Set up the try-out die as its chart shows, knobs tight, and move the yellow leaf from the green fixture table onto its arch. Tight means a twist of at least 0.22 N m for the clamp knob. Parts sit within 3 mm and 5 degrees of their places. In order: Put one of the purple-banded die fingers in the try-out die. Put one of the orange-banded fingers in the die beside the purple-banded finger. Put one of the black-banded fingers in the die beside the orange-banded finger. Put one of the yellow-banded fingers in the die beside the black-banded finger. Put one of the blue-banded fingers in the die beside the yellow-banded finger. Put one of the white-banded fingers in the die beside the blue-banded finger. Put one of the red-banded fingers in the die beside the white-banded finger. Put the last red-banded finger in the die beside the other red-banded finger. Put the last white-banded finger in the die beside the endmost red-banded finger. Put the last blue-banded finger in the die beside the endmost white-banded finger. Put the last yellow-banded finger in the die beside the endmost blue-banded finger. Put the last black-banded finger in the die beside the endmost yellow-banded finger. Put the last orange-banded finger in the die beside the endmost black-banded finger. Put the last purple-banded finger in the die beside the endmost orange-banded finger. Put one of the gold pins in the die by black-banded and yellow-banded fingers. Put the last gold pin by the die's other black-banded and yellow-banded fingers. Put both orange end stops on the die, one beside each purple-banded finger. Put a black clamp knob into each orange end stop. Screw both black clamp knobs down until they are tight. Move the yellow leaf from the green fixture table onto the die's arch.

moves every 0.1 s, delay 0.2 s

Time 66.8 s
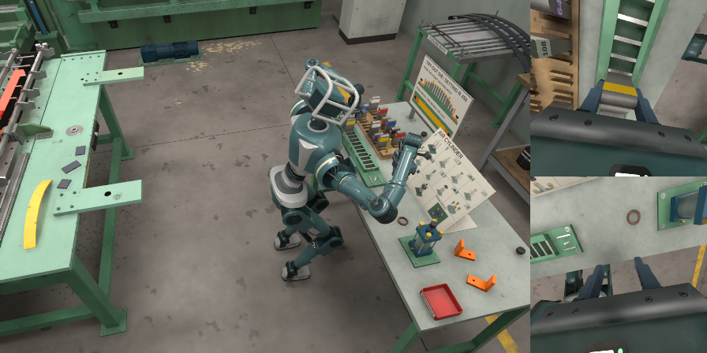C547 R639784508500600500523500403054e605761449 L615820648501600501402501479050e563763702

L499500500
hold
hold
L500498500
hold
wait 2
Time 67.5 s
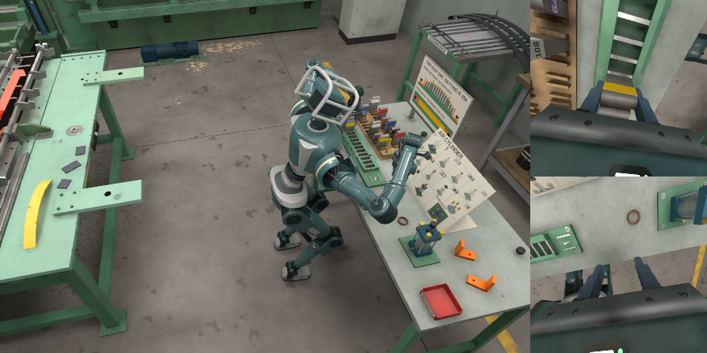C547 R639784508500600500523500403054e605761449 L615822648501600501402501479050e564763702

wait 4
L500500500500500500511
hold
hold
hold
L500499500
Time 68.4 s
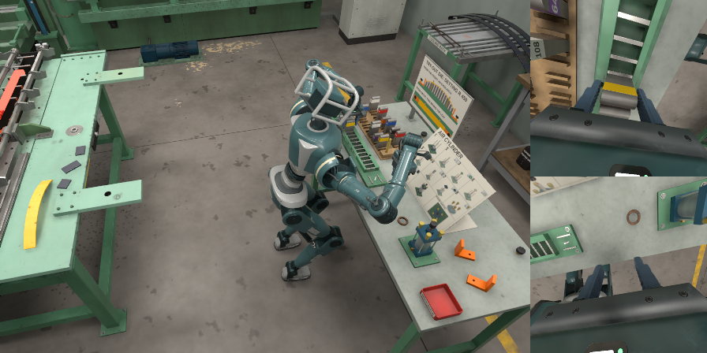C547 R638784508500600500523500403054e605761449 L616822648500600501402501479061e564763702

L499494500
L499487500
L500475500
L501468500500500500503
L503472503
L506482508
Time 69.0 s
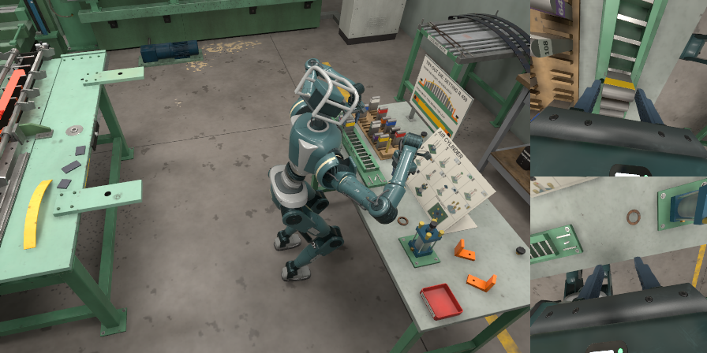C547 R638784508500600500523500403054e605761449 L615816648500600501402501479061e563762702

L513490519
L521495529
L526500537e500503501
L528504541e502502500
L529506541500500500500
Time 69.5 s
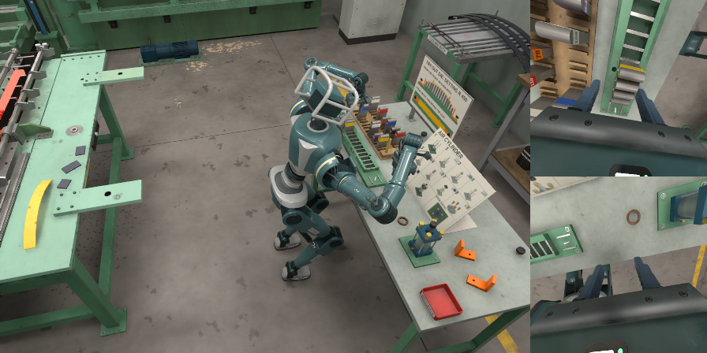C547 R638784508500600500523500403054e605761449 L621806655501600500402501479064e562761702

L530507541
L528507540
L525506536
L518504526
L511503515
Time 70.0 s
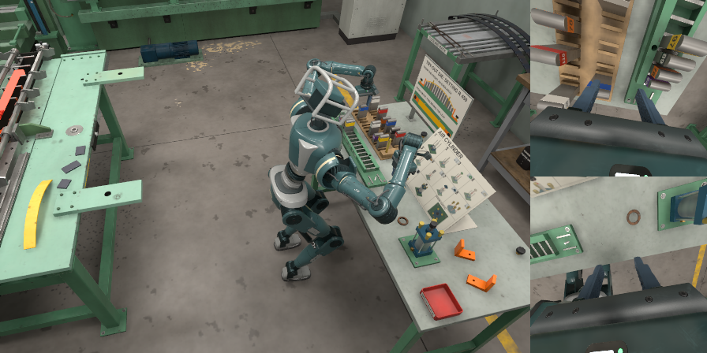C547 R639784508500600500523500403054e605761449 L637809677500600500402500479064e566763702

L506501507
L502500502500499500500
hold
hold
L500507500
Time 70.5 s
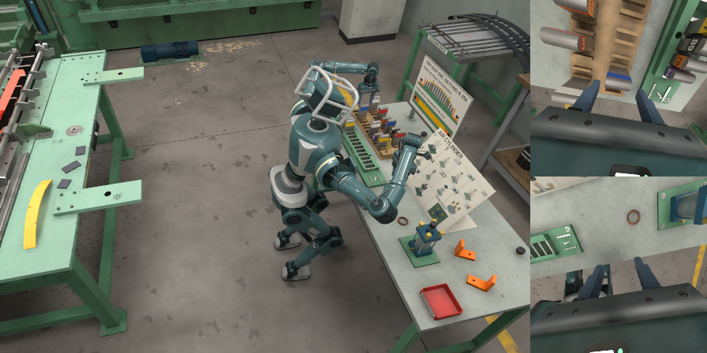C547 R638784508500600500523500403054e605761449 L642810685500600500402500478064e569763701

L500514500
L501521500501500499500
L501525500e499503501
L500523500e500503501
L500516500
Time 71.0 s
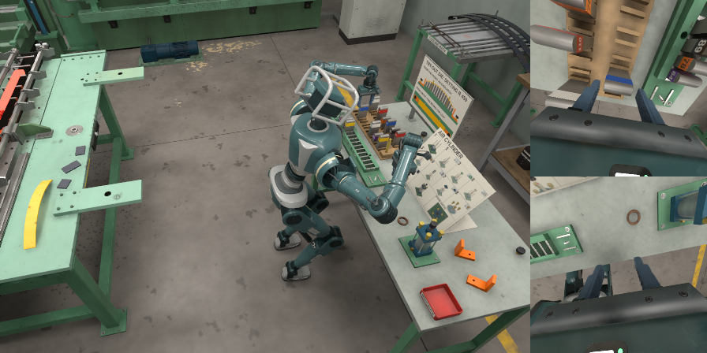C547 R638784508500600500523500403054e605761449 L642815685500600500402501478064e569765702

L500509500
L500503500
hold
L500500500500500500460
L500500500500500500460
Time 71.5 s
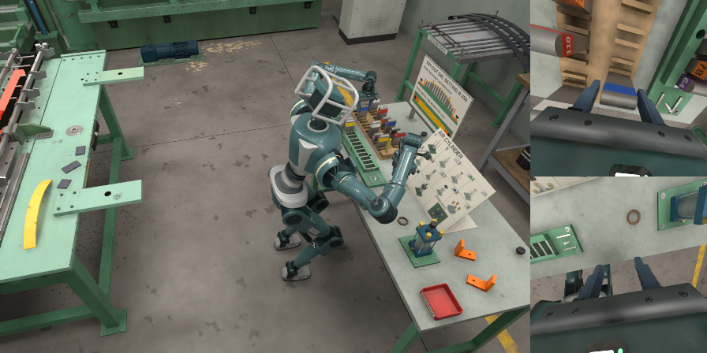C547 R639784508500600500523500403054e605761449 L643823685501600501402501478064e569766702

L500500500500500500460
L500500500500500500460
L500498500500500500490
L500492500500500500490
L500483500500500500490
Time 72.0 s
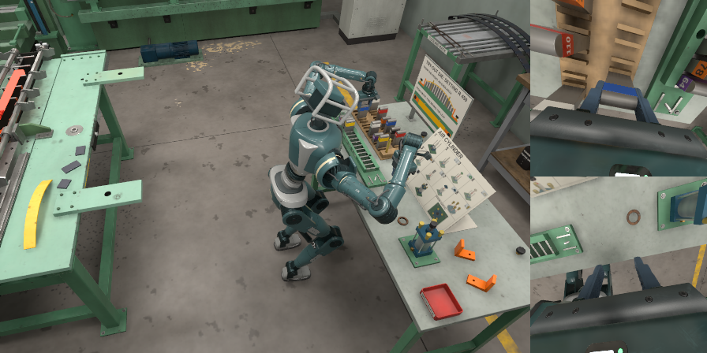C547 R639784508500600500523500403054e605761449 L643823685501600500402501478050e569766702

L501465499
L501450498
L498449495
L495455490
L491465482e497486496
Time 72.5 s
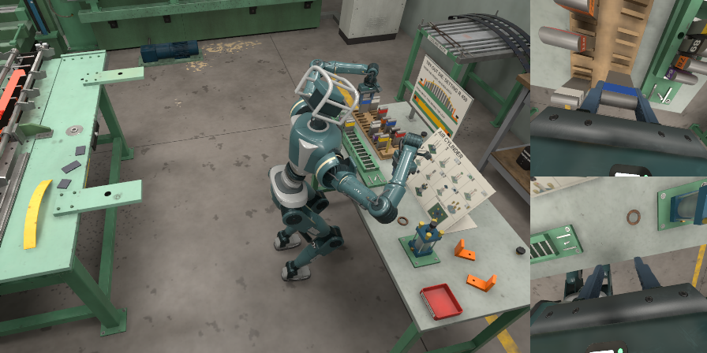C547 R639784509500600500523500403054e605760449 L643808685501600500402501478050e569763701

L486473474e494488497
L481480465e493491498
L478484458e494491498
L476486455e496491498
L475487453e498490497
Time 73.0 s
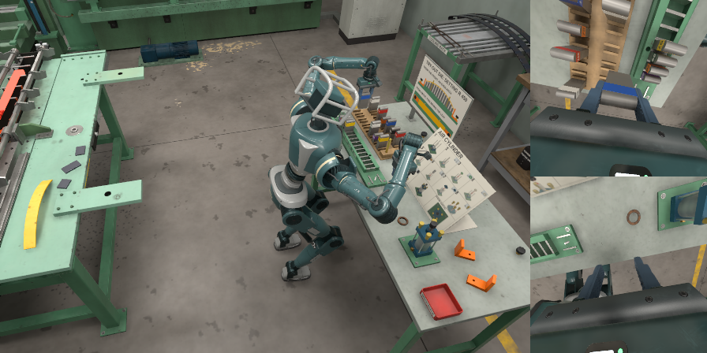C547 R639784509500600500523500403054e605761449 L635794672501600501402501478050e567757699

L475488453e500487494
L476490456500500500500e502486493
L480496462e503489494
L484505470e503492496
L489517479e503499499
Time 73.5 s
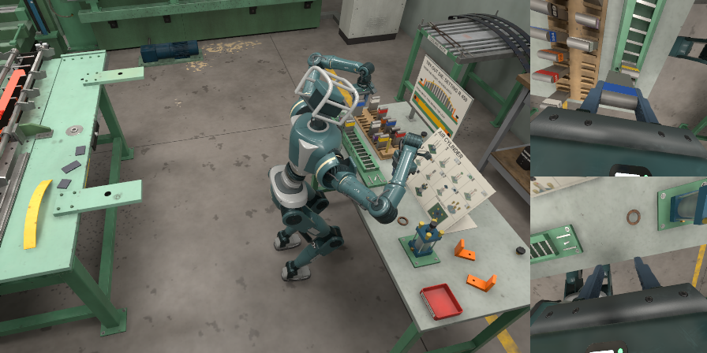C547 R639784508500600500523500403054e605761449 L622789647501600501402501478050e567751697

L493526487e504505502
L497536494500500500500e504510504
L499539498e504512505
L499531499e503511504
L500518500e502507502
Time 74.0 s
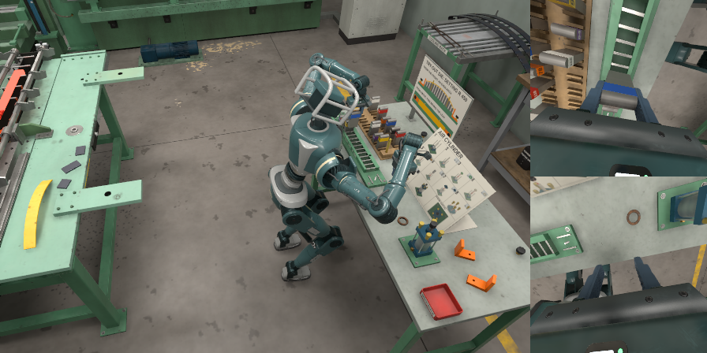C547 R639784508500600500523500403054e605761449 L617804639501600501402502478050e569751697

L500507500e501503501
hold
hold
hold
L500500501
L499504503499500500500
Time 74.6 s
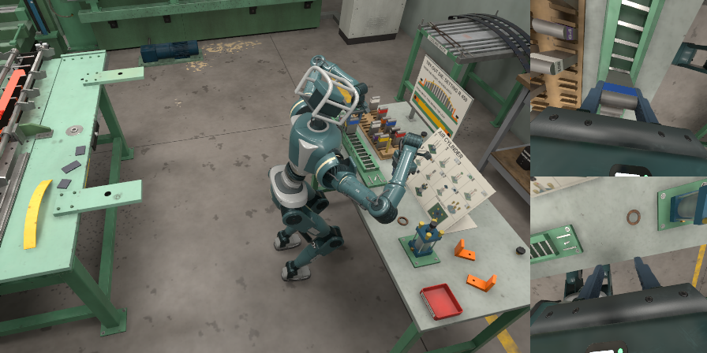C547 R639784508500600500523500403054e605761449 L617812639501600501402501478050e570755698

L499507502
L499508501
L500509500
L500511500
L500510500
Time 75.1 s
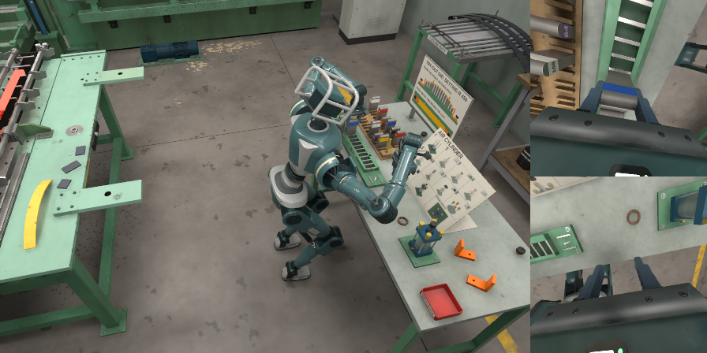C547 R639784508500600500523500403054e605761449 L617816640501600500402501478050e569757699

L499508499
hold
hold
hold
L500497500500500500500
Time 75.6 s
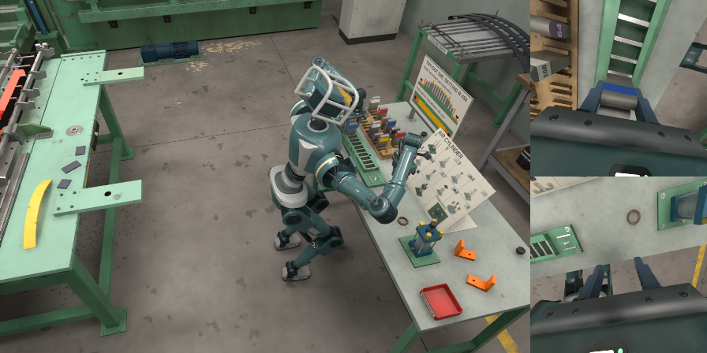C547 R639784508500600500523500403054e605761449 L617820640501600501402501478050e571759699

hold
hold
hold
L500500500500500500511
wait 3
L500498500
L500492500
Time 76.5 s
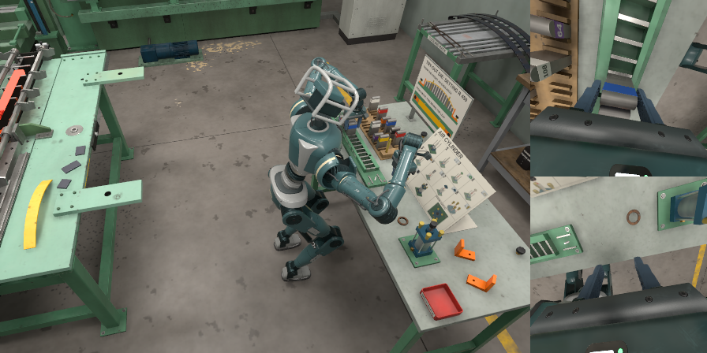C547 R638784508500600500523500403054e605761449 L617820640501600501402501478061e571759699

L500482500
L500470500
L501466501500500499503
L504474506
L511484515
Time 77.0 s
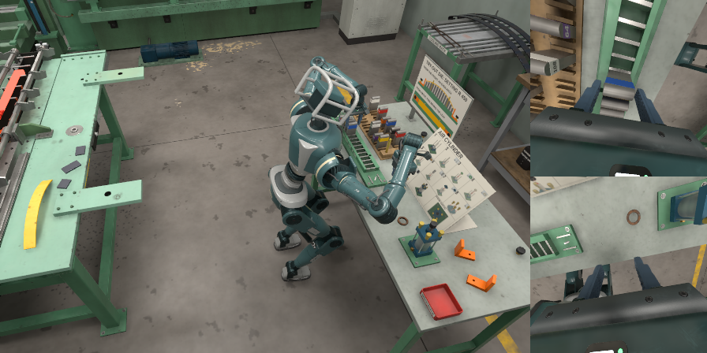C547 R638784508500600500523500403054e605761449 L617812640501600500402501478061e570757699

L521491528500500501500e496502502
L527497539e497505503
L530501544e499507503
L532504545e503507502
L533505546500500500500e507506500
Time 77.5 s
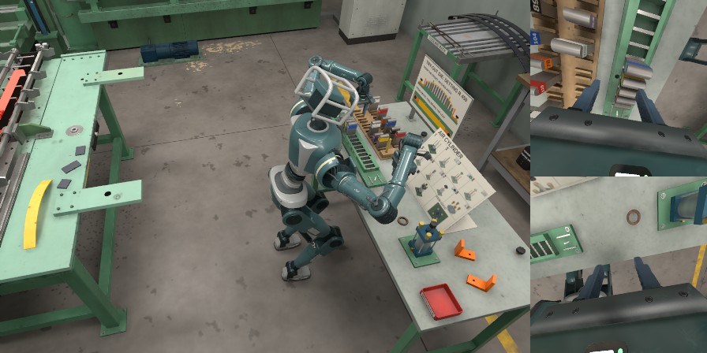C547 R638784508500600500523500403054e605761449 L625804651501600500402501478064e567757699

L533506547e510505499
L532506547e513503497
L532506546
L533505545501500500500
L533505545
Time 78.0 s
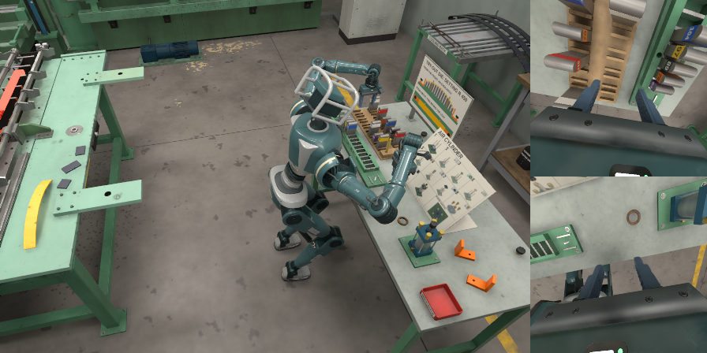C547 R638784508500600500523500403054e605761449 L643806676500600499402500478064e571760699

L532505544
L527505538
L520503527
L512502516
L506501507
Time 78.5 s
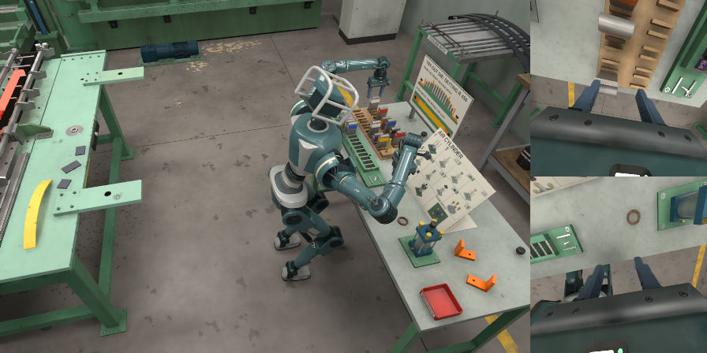C547 R639784508500600500523500403054e605761449 L659808699500600499402500478064e585762694

hold
hold
hold
L500507500
L500515500
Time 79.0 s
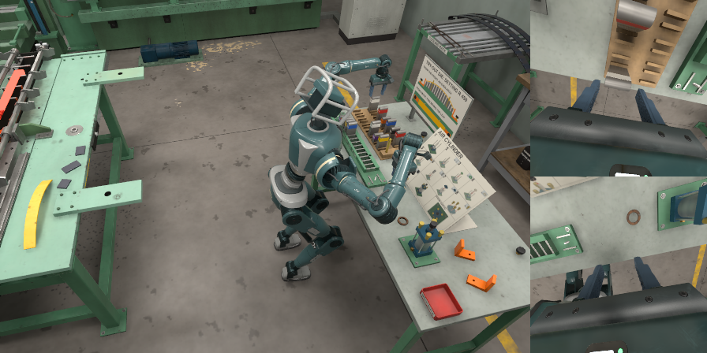C547 R638784508500600500523500403054e605761449 L663809704500600500402500478064e589762692

L501522500501501500500
L501525500
L501522500500500499500
L500517501
L500509501
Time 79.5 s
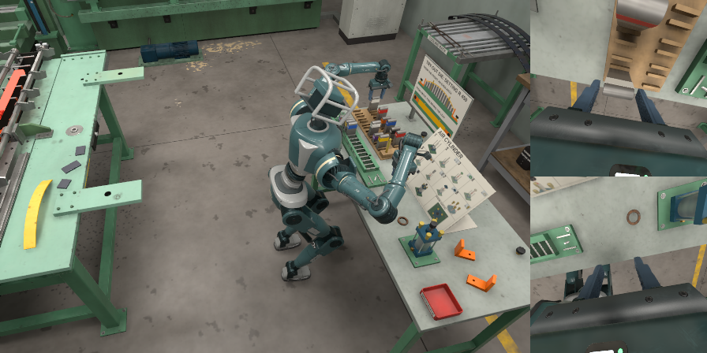C547 R638784508500600500523500403054e605761449 L663817704500600501402500479064e588766693

L500503500
hold
L500500500500500500460
L500500500500500500460
L500500500500500500460
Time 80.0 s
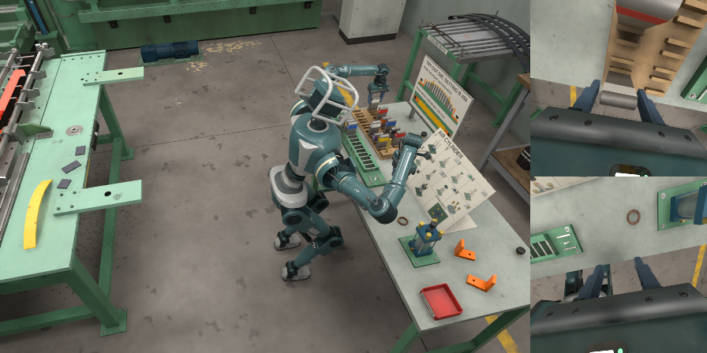C547 R638784508500600500523500403054e605761449 L663822704501600500402501479064e588768694

L500500500500500500460
L500500500500500500490
L500500500500500500490
L500498500500500500490e500496499
L500492500e500493498
L500483499
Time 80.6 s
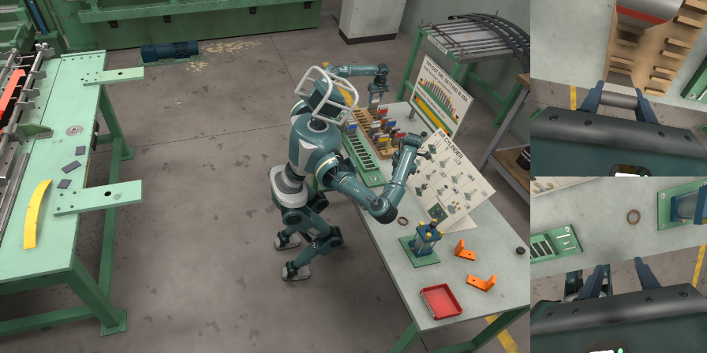C547 R638784508500600500523500403054e605761449 L663822704501600500402501479050e588768694

L500468497
L498459494
L492461487
L486471477
L479479466
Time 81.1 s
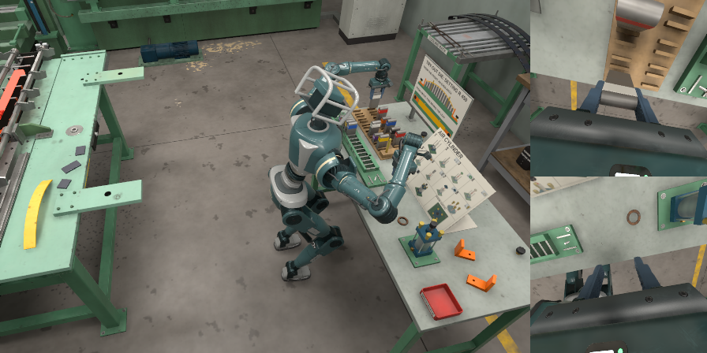C547 R639784509500600500523500403054e605761449 L663812703501600500402501479050e588763693

L475483458
L472483454
L472483453e482491504
L472483453e485490502
L472483453e489490500
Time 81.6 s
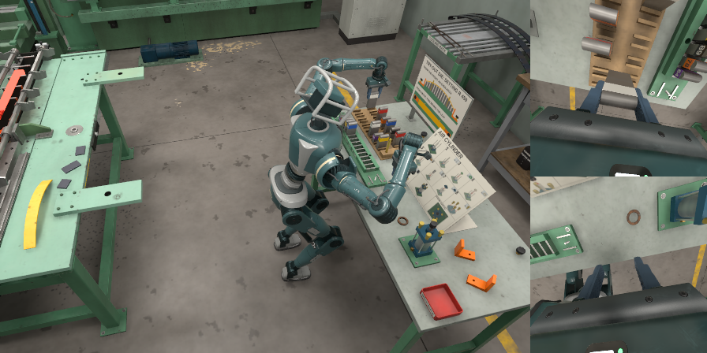C547 R639784509500600500523500403054e605761449 L651801685501600501402501479050e577758697

L472483453e491491499
L472483453e494490498
L472484453e497488496
L472483453e499485493
L472483454e501483491
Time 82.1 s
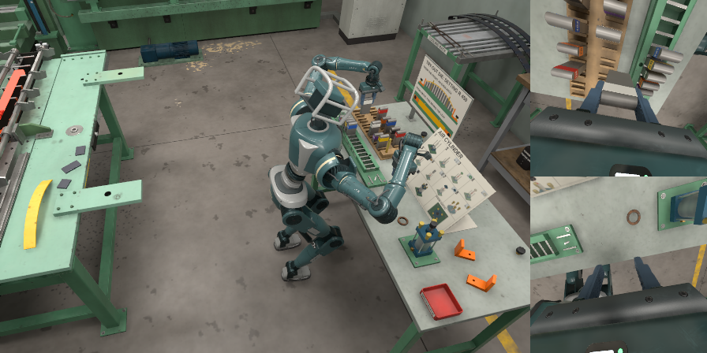C547 R639784508500600500523500403054e605761449 L636794660501600501402501479050e571753697

L474484456e503482490
L479491464e504486491
L484500472e504491493
L491514483e504499498
L496526492e504506502
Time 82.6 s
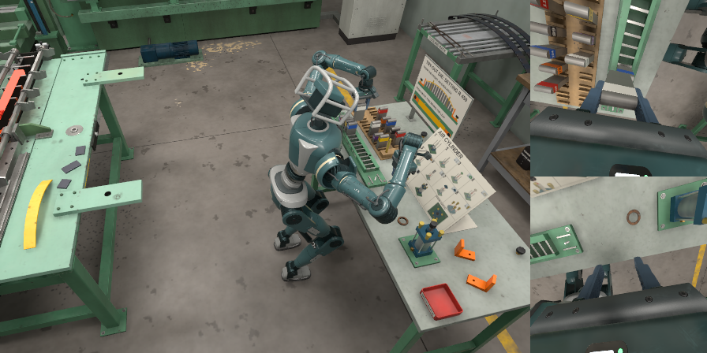C547 R639784508500600500523500403054e605760449 L621788637501600501402501479050e572745692

L499538497e505511505
L500543499e506513505
L499534500e506511504
L499519500e504507502
L500507499e502503501
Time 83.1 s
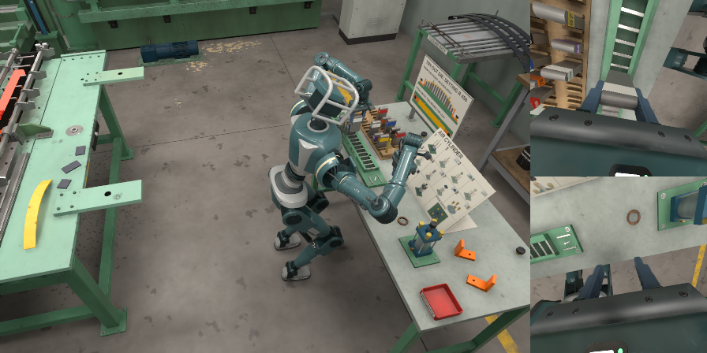C547 R639784508500600500523500403054e605761449 L619805632501600501402501479050e575749693

Le500501501
L500497500
hold
hold
L499500502
L499504503500499499500
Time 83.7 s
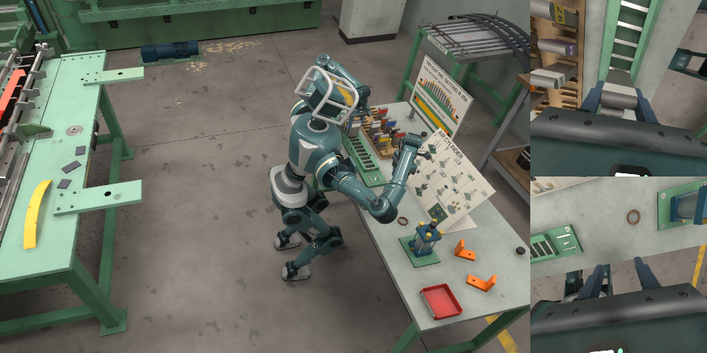C547 R639784508500600500523500403054e605761449 L619811632501600501402501479050e576751694

L499506502
L499507501
L500510500
L500511500
L500510500
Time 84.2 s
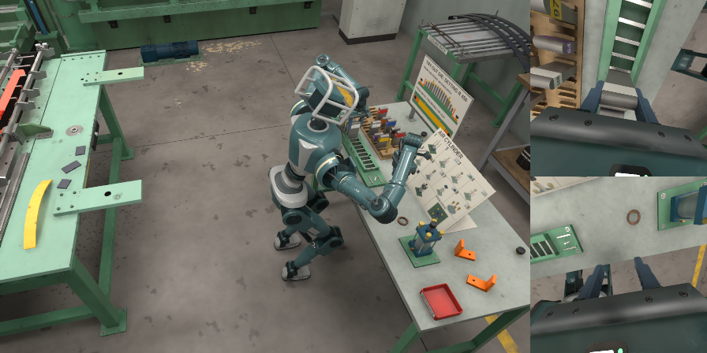C547 R639784508500600500523500403054e605761449 L619814633502600501403502478050e576753695

L499507499
L499503500
hold
hold
hold
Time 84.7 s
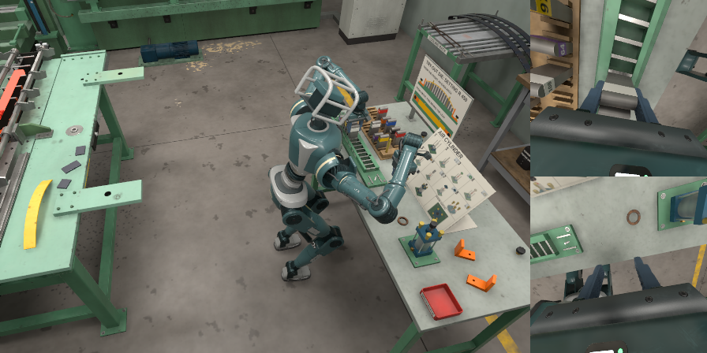C547 R639784508500600500523500403054e605761449 L619819633502600501402502478050e577755695

L500497500
hold
hold
hold
L500500500500500500511
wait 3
L500498500
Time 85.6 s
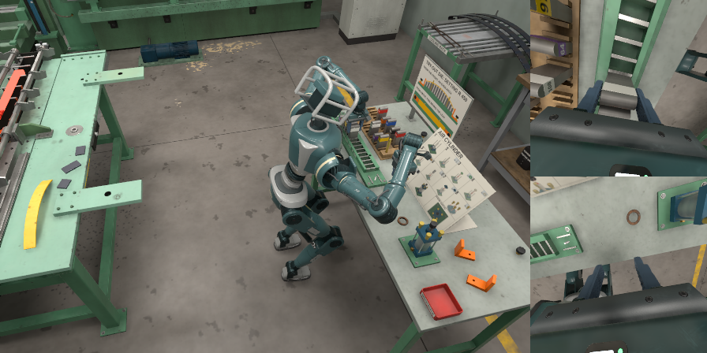C547 R638784508500600500523500403054e605761449 L619819633501600500402501478060e577755695

L500491500501500500500
L500482500
L500470500
L502466501500500500503
L506473505
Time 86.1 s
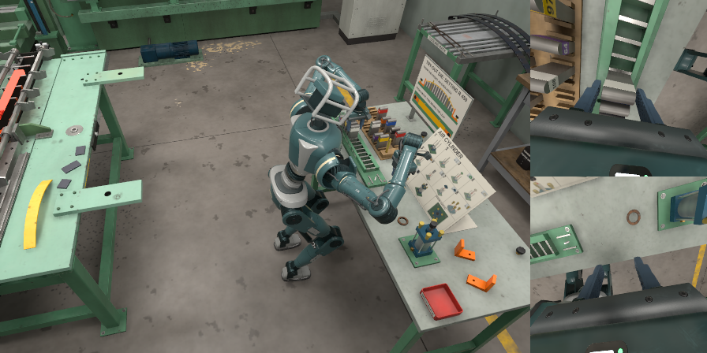C547 R639784508500600500523500403054e605761449 L619815633501600501402502478061e577754695

L514484513e497496499
L526492524e499501501
L536498532e504507502
L540503536500500501500e508509501
L542506537e511507499
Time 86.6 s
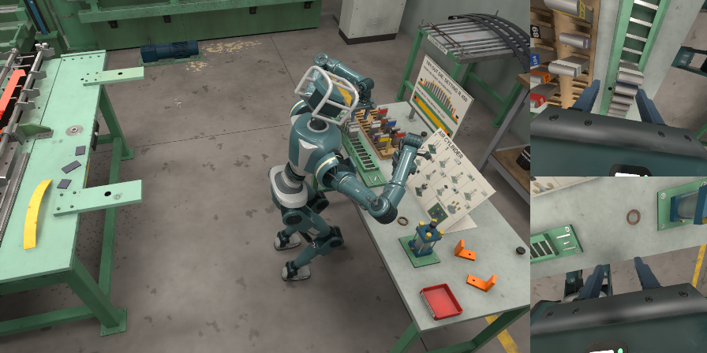C547 R638784508500600500523500403054e605761449 L625803639502600501402502478064e574751695

L542507537e513506497
L542507538e516506495
L542507538e519506493
L542507537e521505491
L540506536
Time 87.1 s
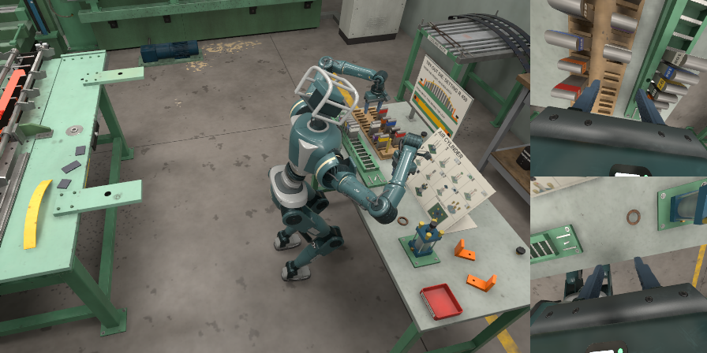C547 R638784508500600500523500403054e605761449 L647805658500600500402500478064e581755694

L536506532
L526504522500500500500
L516502513
L507501506
hold
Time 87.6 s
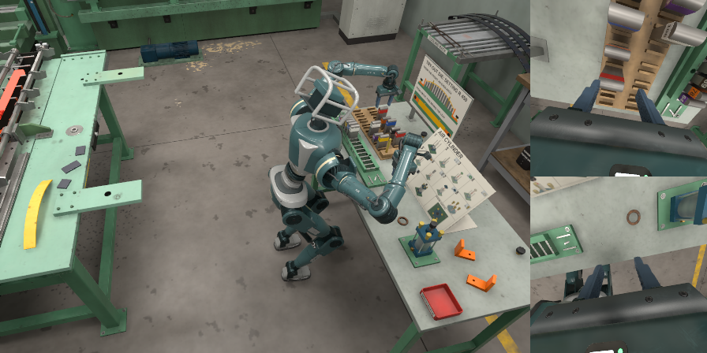C547 R639784508500600500523500403054e605761449 L667808676500600500402499478064e593758688

hold
hold
L501507499500500499500
L501514499
L500521500
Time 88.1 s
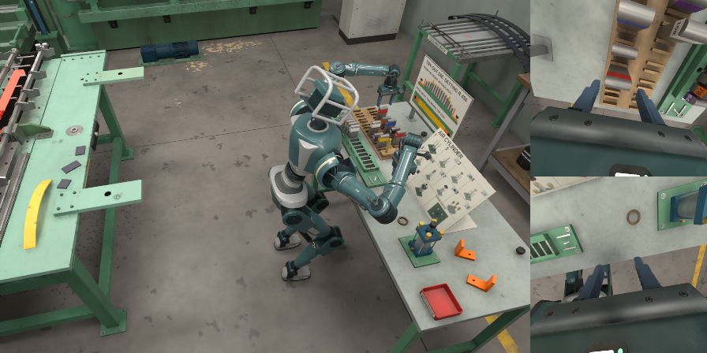C547 R638784508500600500523500403054e605761449 L669809677500600500402500478064e594759687

L501524500500501499500
L501523500
L500517500
L500509500
L500503500
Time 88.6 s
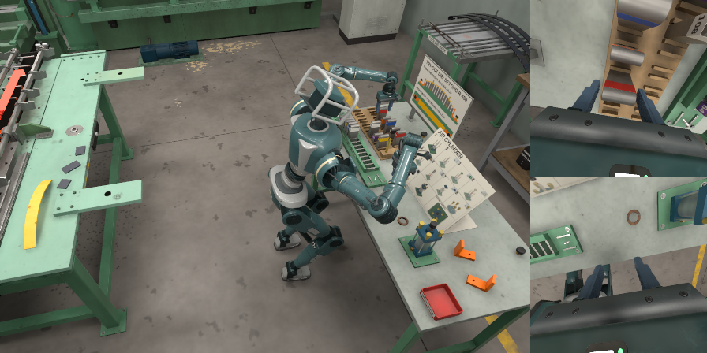C547 R639784508500600500523500403054e605761449 L669820677501600500402501479064e594763689

hold
L500500500500500500460
L500500500500500500460
L500500500500500500460
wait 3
L500499500500500500460
L500499500500500500460
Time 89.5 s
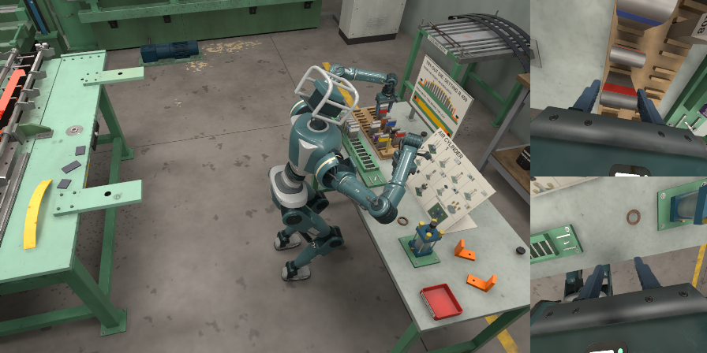C547 R638784508500600500523500403054e605761449 L669822677502600500402502479059e594764689

L500498500500500500490
L500493500500500500490
L500484500500500499490
L500469498e498486497
L498460496e498481495
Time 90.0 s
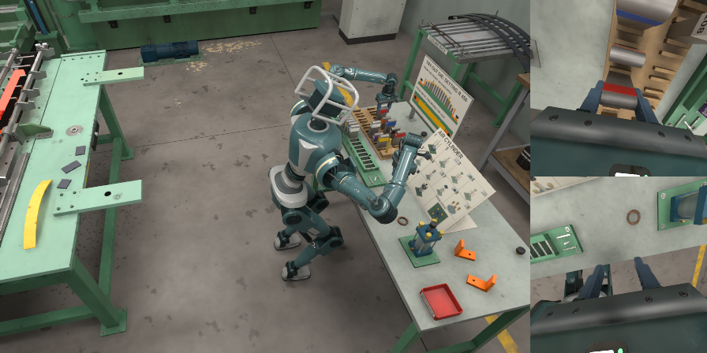C547 R639784508500600500523500403054e605761449 L669821677501600500402500479050e594764689

L493457491
L487461485
L480469478
L475475472
L470480468
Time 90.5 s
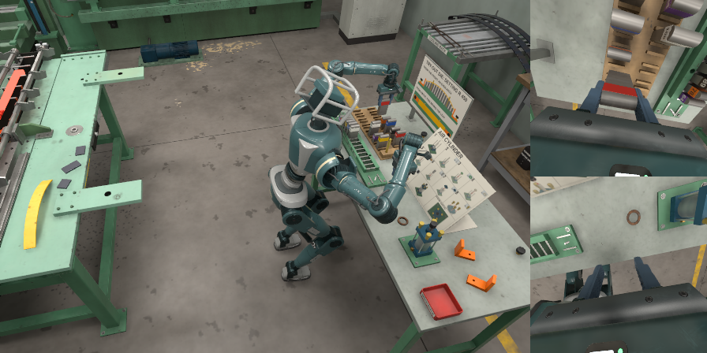C547 R639784509500600500523500403054e605760449 L666804673502600500402502479050e591756688

L467481464
L466481462e485488502
L466480462e487486499
L466481463e489487498
L466481463e491487497
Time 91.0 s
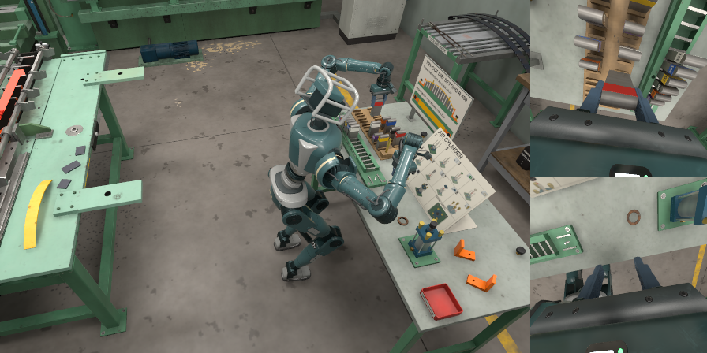C547 R639784509500600500523500403054e605761449 L650794656502600500402502479050e583751691

L466481463e493486495
L467482463e495485493
L470486466e496486493
L474491470e497488493
L479502476e499493495
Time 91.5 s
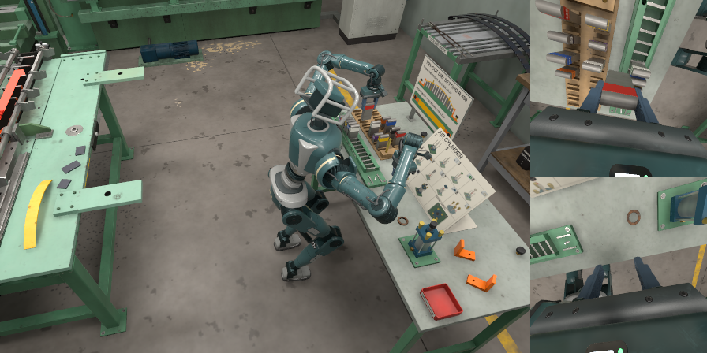C547 R639784508500600500523500403054e605761449 L631785636502600501402502479050e578744689

L485513483e501498498
L492525490e504504502
L496535495e506509504
L498541498e507513505
L499541500e508513504
